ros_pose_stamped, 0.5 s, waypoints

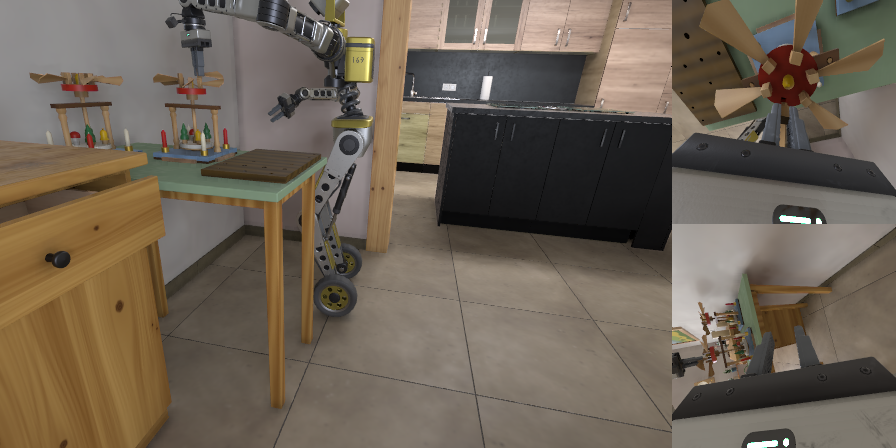R 358 -152 871, 59 63 -51, -10 -57 -82, 30. L 424 428 1051, -2 1 -100, 81 -58 -2, 10. Base. Camera -188 1649 1032, 11 -93 -36, -99 -13 4
right_pose: {position: {x: 0.3585, y: -0.1520, z: 0.8707}, orientation: {x: -0.849, y: 0.186, z: -0.252, w: 0.426}}
right_gripper: {position: 0.0296}
left_pose: {position: {x: 0.4238, y: 0.4284, z: 1.0511}, orientation: {x: -0.889, y: -0.457, z: 0.005, w: 0.008}}
left_gripper: {position: 0.0103}
base: {forward: 0.0000, left: 0.0000, turn_left: 0.000}

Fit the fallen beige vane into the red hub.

left_pose: {position: {x: 0.4242, y: 0.4293, z: 1.0491}, orientation: {x: -0.888, y: -0.459, z: 0.005, w: 0.008}}
left_gripper: {position: 0.0003}
base: {forward: -0.0002, left: 0.0000, turn_left: 0.000}
